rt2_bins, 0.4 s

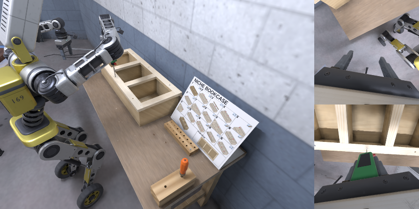R 470 -36 311, 0 -1 -100, 1 -100 1, 42. L 332 300 254, -5 -1 -100, -82 -57 5, 78. Base. Camera -104 -924 810, 56 50 -66, 67 -75 1

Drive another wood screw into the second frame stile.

0 129 128 127 128 128 128 181 128 128 128 128 128 128 75 128 128 128
